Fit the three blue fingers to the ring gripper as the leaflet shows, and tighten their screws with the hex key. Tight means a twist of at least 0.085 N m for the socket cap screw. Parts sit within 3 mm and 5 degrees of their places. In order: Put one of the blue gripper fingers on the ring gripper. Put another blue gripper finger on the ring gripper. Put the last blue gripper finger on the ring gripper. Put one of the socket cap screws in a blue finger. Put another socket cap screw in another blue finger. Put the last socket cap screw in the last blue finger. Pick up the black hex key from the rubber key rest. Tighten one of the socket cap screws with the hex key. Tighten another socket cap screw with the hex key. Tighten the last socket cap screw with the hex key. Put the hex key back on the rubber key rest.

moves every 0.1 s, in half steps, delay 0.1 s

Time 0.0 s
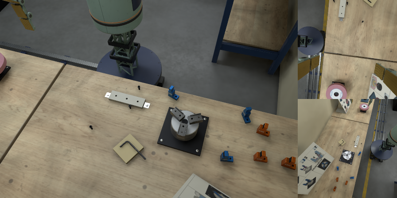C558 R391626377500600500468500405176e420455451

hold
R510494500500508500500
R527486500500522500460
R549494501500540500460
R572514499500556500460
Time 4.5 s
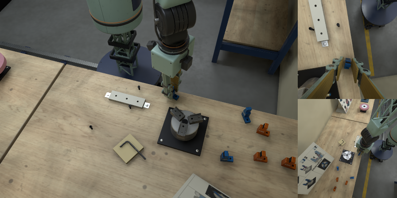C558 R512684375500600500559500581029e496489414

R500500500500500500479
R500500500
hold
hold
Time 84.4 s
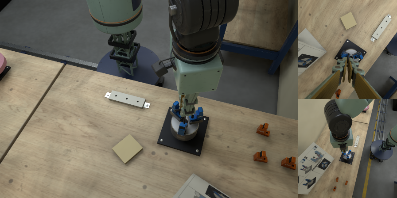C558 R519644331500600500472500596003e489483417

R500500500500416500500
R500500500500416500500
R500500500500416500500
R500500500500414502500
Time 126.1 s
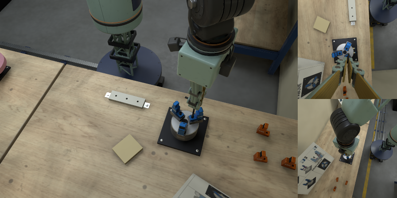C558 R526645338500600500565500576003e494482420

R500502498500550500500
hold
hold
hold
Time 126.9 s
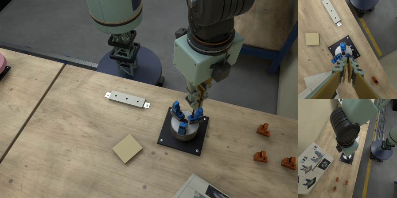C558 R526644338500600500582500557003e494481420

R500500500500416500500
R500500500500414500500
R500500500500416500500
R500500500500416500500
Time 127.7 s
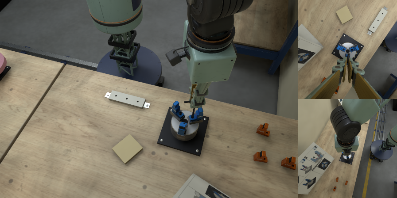C558 R526644338500600500476500597003e494481420

R500500500500414500500
R500500500500414500500
R500500500500416500500
R500500500500416500500
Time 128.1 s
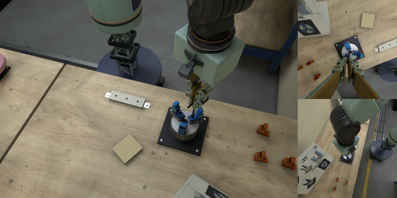C558 R526644338500600500424500564003e494481420

R500498500500416500500
R500500500500414500500
R500500500500414500500
R500500500500414500500
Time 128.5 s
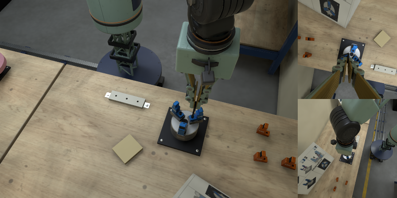C558 R526644338500600500400500508003e494481420

R500500500500416500500
R500500500500416500500
R500500500500414500500
R500500500500414500500
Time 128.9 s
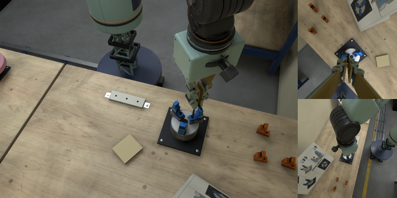C558 R526644338500600500414500448003e494481420

R500500500500416500500
R500500500500416500500
R500500500500414500500
R500500500500414500500
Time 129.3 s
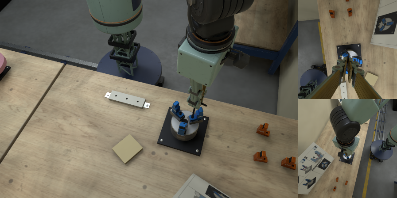C558 R526644338500600500461500408003e494481420

R500500500500416500500
R500500500500414500500
R500500500500414500500
R500500500500416500500
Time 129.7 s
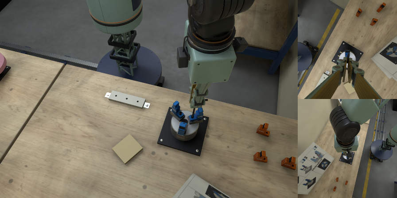C558 R526644338500600500522500403003e494482420

R500500500500416500500
R500500500500414500500
R500500500500414500500
R500500500500420500500
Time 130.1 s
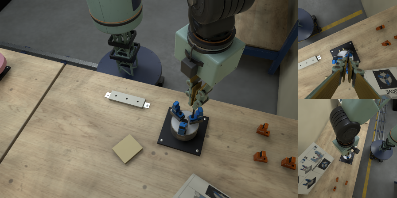C558 R526644338500600500575500434003e494482420

R500500500500450500500
R500500500500482500500
hold
hold
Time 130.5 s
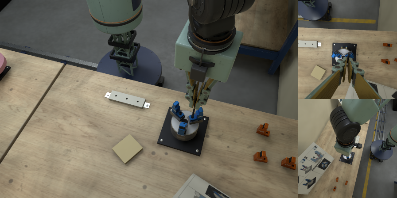C558 R527644338500600500591500459003e494482420

R500504500500500500500
R500508500
R500510500
R500506500
R500504500500506500500
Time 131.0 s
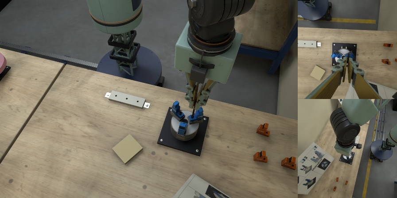C558 R527645338500600500591501459003e494482419

R500502500500518500500
R500502500500544500500
R500502500498570500500
R500502500498582500500
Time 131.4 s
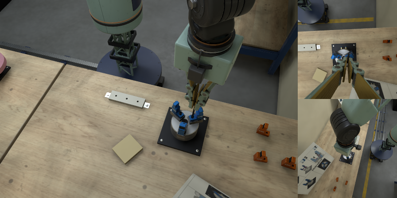C558 R527645338500600500580500440003e494482420

R500502500500584500500
R500502498500584498500
R500502498500584498500
R500502500500584500500
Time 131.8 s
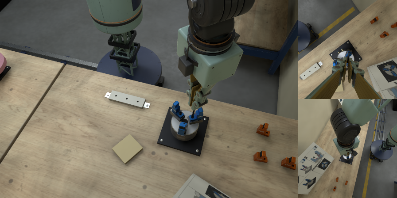C558 R526646338500600500531500405003e494482419

R500502500500584500500
R500502500500584500500
R500502500498584498500
R500502500500584500500
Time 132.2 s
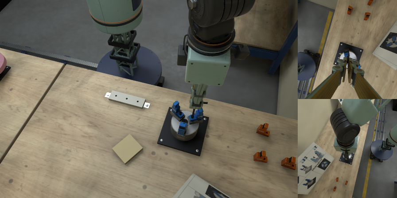C558 R526646338500600500470500405003e494482420

R500502500500584500500
R500502498500584500500
R500502500500584500500
R500502500500584500500
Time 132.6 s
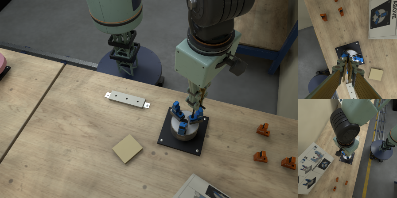C558 R526646338500600500420500439003e494482419

R500502500500584500500
R500502500498584500500
R500502500498582500500
R500502498500582500500
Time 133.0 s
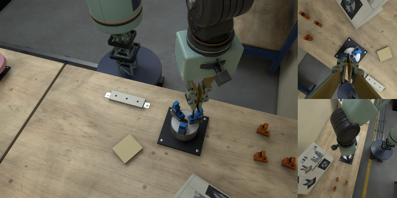C558 R526646338500600500400500497003e494482420

R500502498500584500500
R500502498500584500500
R500502500498584500500
R500502500498584500500
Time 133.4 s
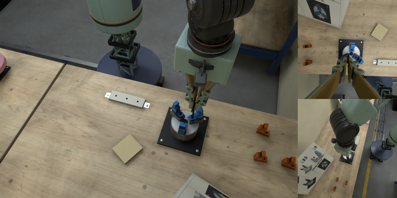C558 R526646338500600500416500555003e494482419

R500502500500584500500
R500502500500584500500
R500502500500584500500
R500502500500584500500
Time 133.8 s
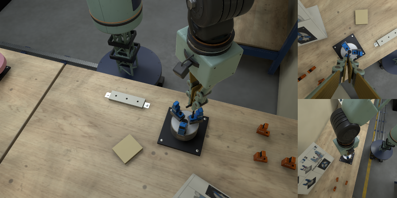C558 R526646338500600500463500593003e494482419

R500502500500584500500
R500502500500582500500
R500502500498584500500
R500502500500584500500
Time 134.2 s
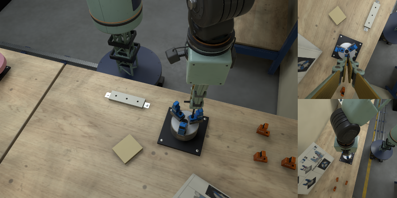C558 R526646338500600500523500597003e494482420

R500502500500584500500
R500502498500584500500
R500502500498578500500
R500502500498550500500
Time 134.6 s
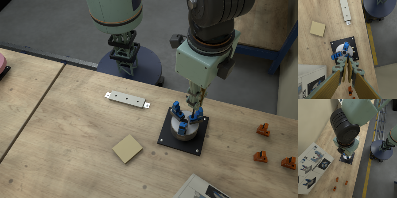C558 R526646338500600500575500566003e494482419

hold
R500500498500502500500
hold
hold
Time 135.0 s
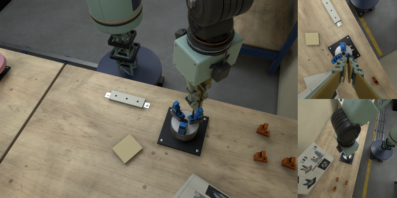C558 R526646338499600500584500554003e494483419

R500494500
R500490500498494498500
R500488500500466500500
R500496500500434500500
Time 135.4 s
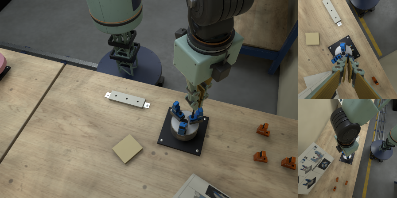C558 R526644338500600500582500557003e494481420

R500500500500418500500
R500500500500416500500
R500500500500416500500
R500500500500416500500
